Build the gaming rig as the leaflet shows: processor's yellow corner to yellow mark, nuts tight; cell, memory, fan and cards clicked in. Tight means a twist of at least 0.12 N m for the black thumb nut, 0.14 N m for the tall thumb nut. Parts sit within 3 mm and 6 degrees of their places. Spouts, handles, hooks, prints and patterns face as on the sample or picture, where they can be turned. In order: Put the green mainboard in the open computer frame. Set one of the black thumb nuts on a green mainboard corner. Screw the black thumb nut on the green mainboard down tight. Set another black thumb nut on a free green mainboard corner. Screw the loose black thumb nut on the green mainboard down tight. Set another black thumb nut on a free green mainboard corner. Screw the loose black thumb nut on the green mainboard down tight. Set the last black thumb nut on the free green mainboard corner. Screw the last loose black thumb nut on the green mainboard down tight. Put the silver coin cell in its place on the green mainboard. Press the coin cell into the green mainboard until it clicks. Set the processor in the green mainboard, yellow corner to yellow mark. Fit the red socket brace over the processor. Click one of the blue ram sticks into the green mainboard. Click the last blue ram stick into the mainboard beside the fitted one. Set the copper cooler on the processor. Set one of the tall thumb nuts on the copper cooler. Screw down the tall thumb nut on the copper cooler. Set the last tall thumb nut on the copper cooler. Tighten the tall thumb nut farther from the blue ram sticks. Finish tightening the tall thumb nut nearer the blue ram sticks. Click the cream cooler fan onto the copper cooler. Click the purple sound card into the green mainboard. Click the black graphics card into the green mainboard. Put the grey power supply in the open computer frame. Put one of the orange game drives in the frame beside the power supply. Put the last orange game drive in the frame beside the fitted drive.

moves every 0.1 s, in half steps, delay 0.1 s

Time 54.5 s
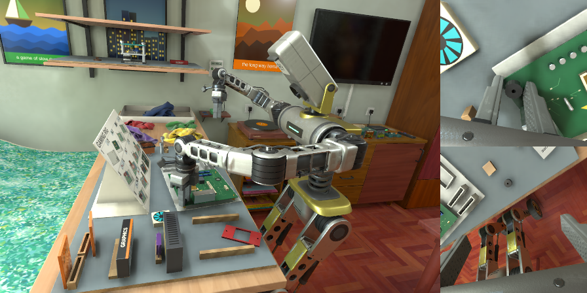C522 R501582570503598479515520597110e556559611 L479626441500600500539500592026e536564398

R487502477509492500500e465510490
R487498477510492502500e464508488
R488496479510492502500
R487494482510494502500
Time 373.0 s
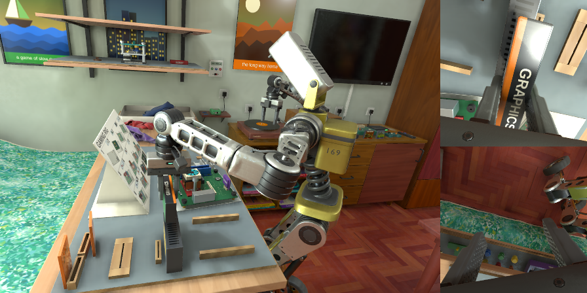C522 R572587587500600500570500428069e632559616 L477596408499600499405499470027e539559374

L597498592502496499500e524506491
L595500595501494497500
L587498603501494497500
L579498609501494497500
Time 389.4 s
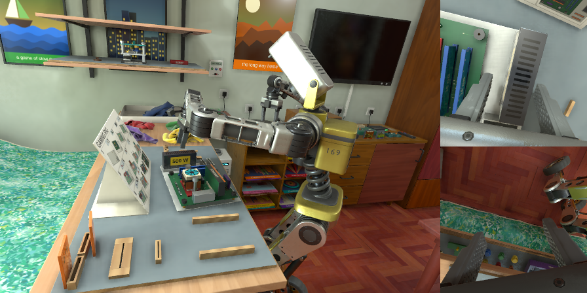C522 R572587587500600500570500428069e632559615 L462596508479597492461499592051e491551443

L475450379497498503500
L477466374497498503500
L475476370496498506500
L475484369496498506500
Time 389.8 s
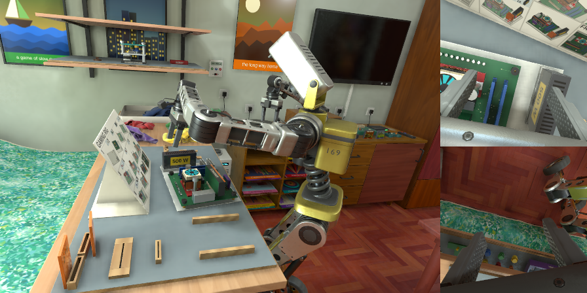C522 R572587587500600500570500428069e632559615 L457587481476596490460500591086e495550421

L475492369497498503500
L475496369497498503500
L473496369496498506500
L475496369496498506500
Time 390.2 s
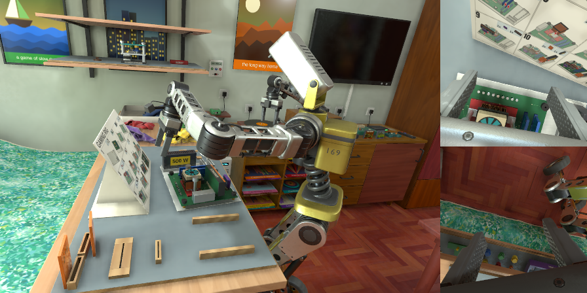C522 R572587587500600500570500428069e632559615 L452586453472595488458500591086e505553401

L475496369496496506500
L475498369
L475498369497498503500
L475498369496498506500
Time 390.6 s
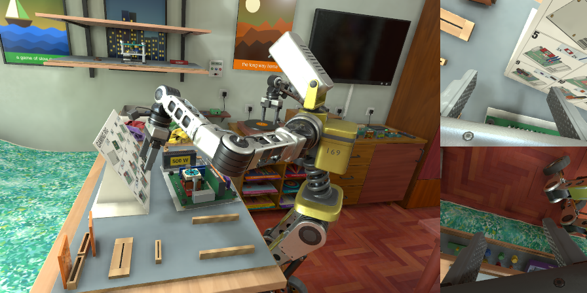C522 R572587587500600500570500428069e632559615 L446585425469594486457500590086e515556389

L473498369
L466500373497498503500
L444508387497498503500
L424522407
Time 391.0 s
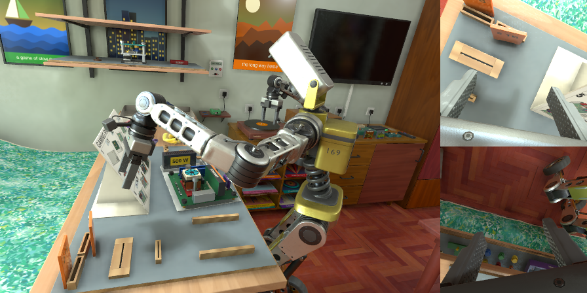C522 R572587587500600500570500428069e632559615 L438585398467593484456500590086e521558384

L419544443e465490534
L428562472
L454562490
L479558498
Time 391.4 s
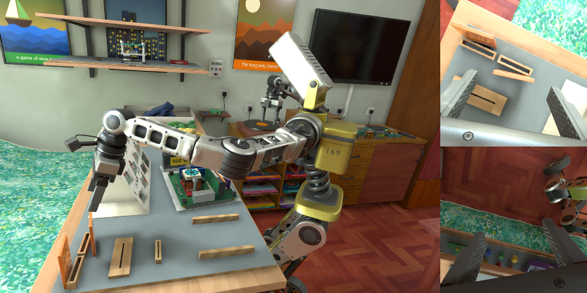C522 R572587587500600500570500428069e632559615 L424597389467593483456500590086e513557391

L495532503
L497510503
hold
hold
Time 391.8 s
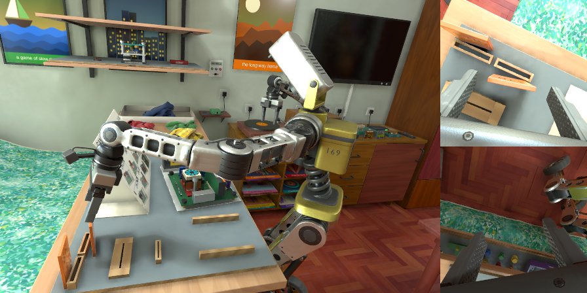C522 R572587587500600500570500428069e632559615 L423601389467593483455500590086e513558391

hold
hold
L501500502
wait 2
L500506500
L499530498
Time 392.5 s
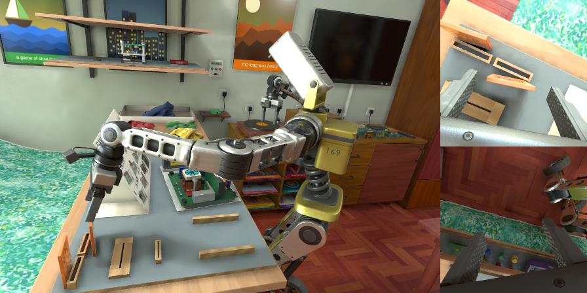C522 R572587587500600500570500428069e632559615 L423601389466593483456500590086e513558391

L497556499
L499564498
L500552500
L500528500
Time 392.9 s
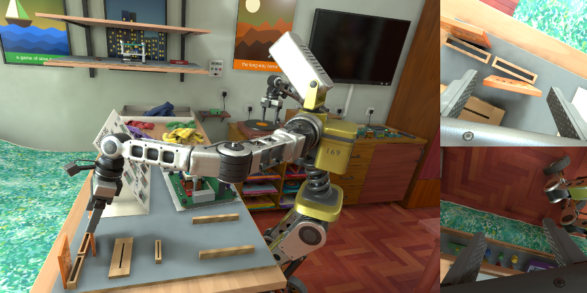C522 R572587587500600500570500428069e632559616 L423612389467593483455500590086e513561391

hold
L500500500
L500500500500500500460
L500500500500500500460
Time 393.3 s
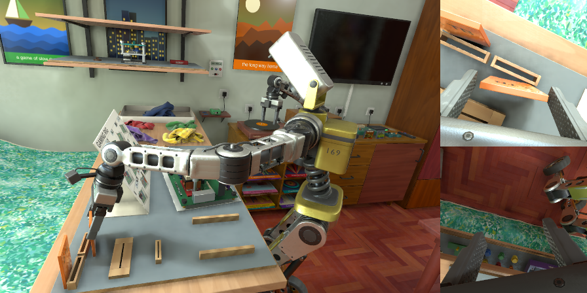C522 R572587587500600500570500428069e632559616 L423614389467593483456500590086e513561391

L500500500500500500460
L500500500500500500490
L500500500500500500490
L500500500500500500490
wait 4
L500470500
L505440502
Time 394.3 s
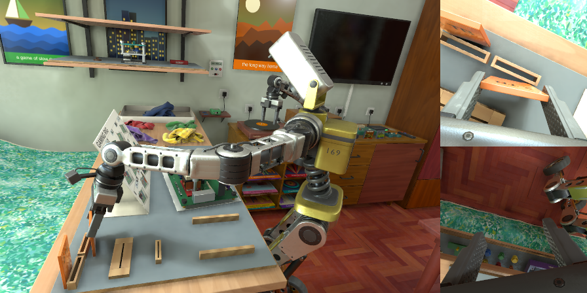C522 R572587587500600500570500428069e632559616 L423614389467593483455500590068e513561391

L533424509
L567428517
L597450524
L612476532
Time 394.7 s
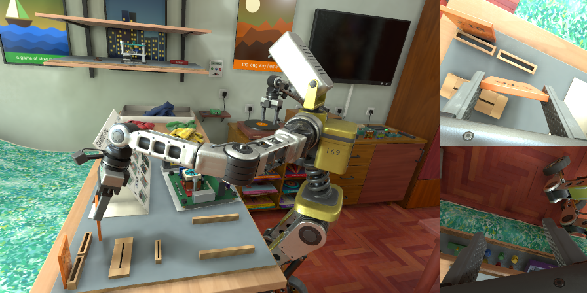C522 R572587587500600500570500428069e632559615 L432599392466592483456500590068e523560383

L610490553
L594490575
L558488601
L524486619501502497500
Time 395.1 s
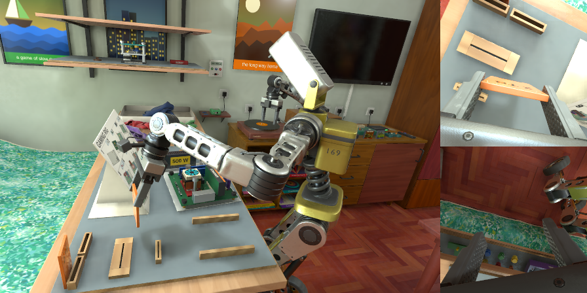C522 R572587587500600500570500428069e632559616 L454596404466592483455500590068e531561378

L504486628
L498486629
L500484628e429478557
L506484627502502499500e434470561
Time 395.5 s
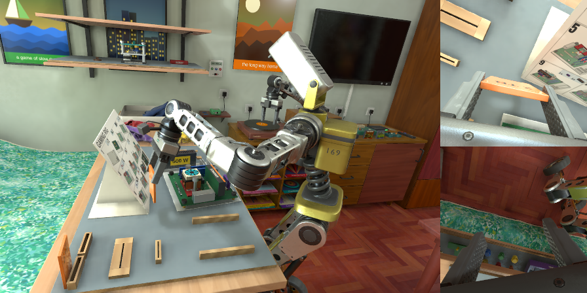C522 R572587587500600500570500428069e632559616 L455592431467593483456500590068e516558388

L514482626e435476570
L520484625500502500500e439480574
L526486623500504500500
L530484623
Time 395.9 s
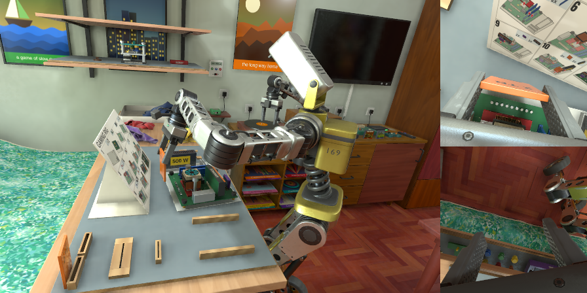C522 R572587587500600500570500428069e632559615 L458589458466593484457500590068e503552404

L538486621e458470590
L546486618502502499500e469460589
L553486614e480448591
L556488613500504500500e489442595
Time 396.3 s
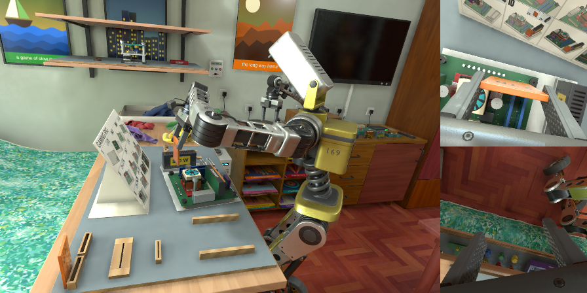C522 R572587587500600500570500428069e632559616 L467586484466593485459500591068e495544424

L558494612e495450599
L560504611e498472605
L558520607e500492606
L556538602502502499500
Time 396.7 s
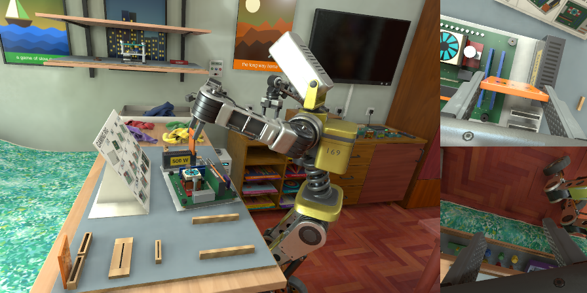C522 R572587587500600500570500428069e632559616 L479585508466593485460501592068e495537447

L545558583
L531572558
L516570530
L507556510
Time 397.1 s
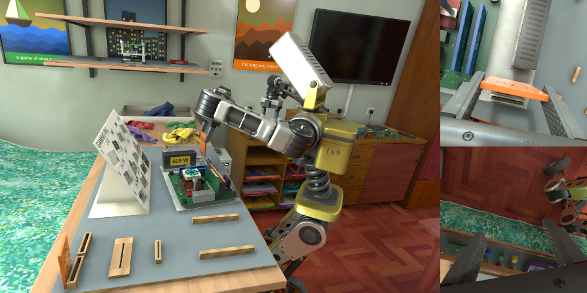C522 R572587587500600500570500428069e632559616 L488598524466593485461500592068e495543461

L501532502500502500500
hold
hold
hold
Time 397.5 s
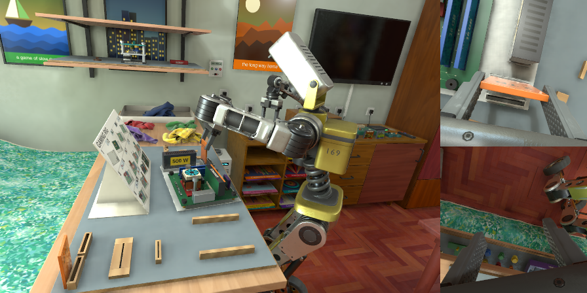C522 R572587587500600500570500428069e632559616 L488604524466593485461500592068e495545462

hold
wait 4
L502504499
L502508499
L500510500
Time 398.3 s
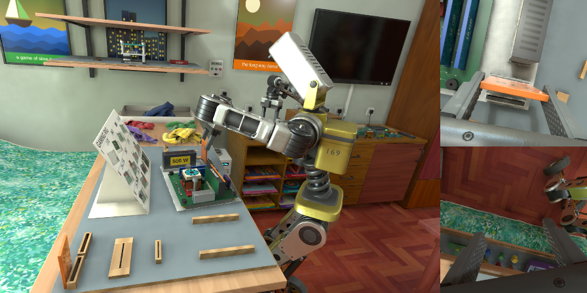C522 R572587587500600500570500428069e632559615 L489605524466593485461500592068e495545462

L500510500
L500510500
L500510500
L500510500
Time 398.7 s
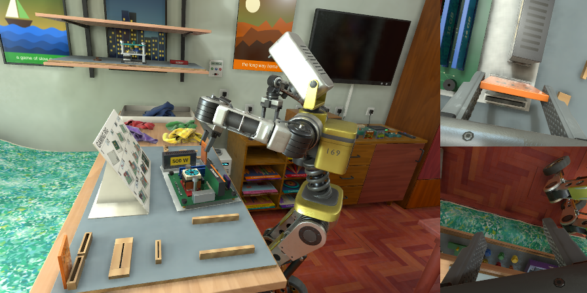C522 R572587587500600500570500428069e632559615 L488607524466593485461500592068e494547462

L500510500
L500510500
L500510500
L500510500
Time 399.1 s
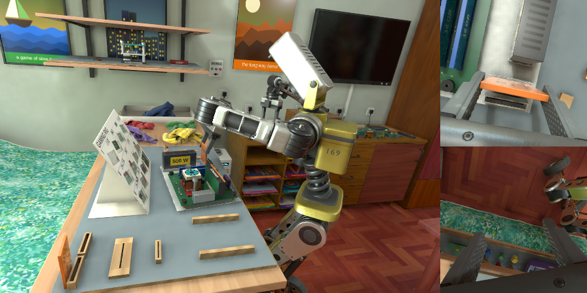C522 R572587587500600500570500428069e632559615 L488609524466593485461500592068e494548462

L500510500
L500510500
L500510500
L500512500
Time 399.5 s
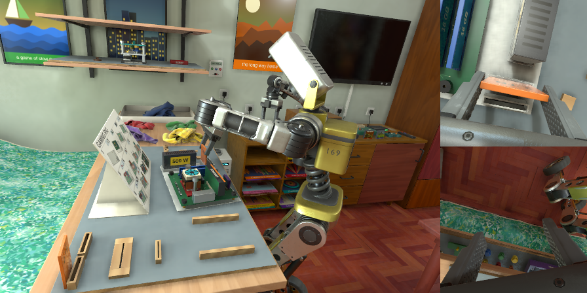C522 R572587587500600500570500428069e632559616 L488611524466593485461500592068e494549462

hold
L500504500
hold
hold
L500502500500500500512
